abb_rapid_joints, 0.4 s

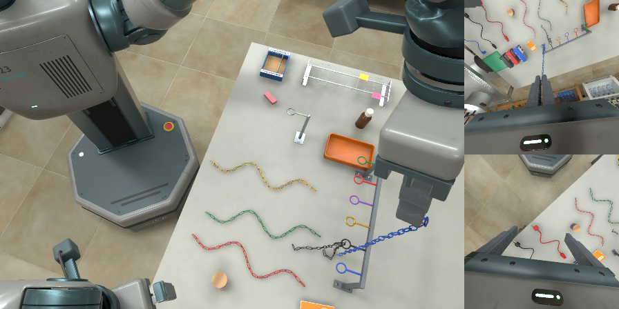R joints 103 4 -87 72 -79 98 -111, 640 63 177, 0 0 -100, 0 100 0, 128. L joints -29 143 46 66 118 -90 48, 667 444 473, 36 12 -92, -52 85 -9, 5. Torso joints 509. Camera 678 240 797, -38 13 -92, 35 94 -1
T_ROB_R: MoveAbsJ [103.4,4.1,-86.8,72.1,-78.6,98.0,-110.8], vmax, fine, tool0;
T_ROB_R: g_MoveTo 128.0;
T_ROB_L: MoveAbsJ [-29.0,143.0,46.2,65.9,117.6,-90.2,47.7], vmax, fine, tool0;
T_ROB_L: g_MoveTo 4.6;
Set_torso [508.8];

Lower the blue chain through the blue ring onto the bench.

T_ROB_R: MoveAbsJ [103.5,4.0,-86.7,72.0,-78.5,98.1,-110.8], vmax, fine, tool0;
T_ROB_L: MoveAbsJ [-33.4,144.9,49.3,58.9,115.9,-91.1,44.8], vmax, fine, tool0;
T_ROB_L: g_MoveTo 0.0;
Set_torso [507.4];
